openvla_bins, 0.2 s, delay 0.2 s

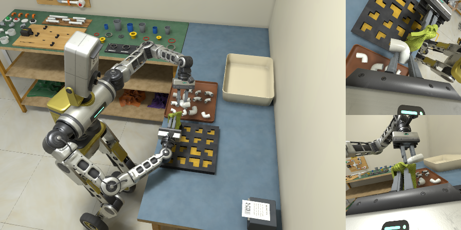R 3 16 1539, 19 -84 50, 98 13 -15, 6. L 48 -71 1594, -8 95 30, -99 -2 -17, 27. Base. Camera 1292, -2 -68 -73

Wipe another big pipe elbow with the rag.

128 128 128 128 128 128 10 121 129 120 118 147 133 1 128 128 128
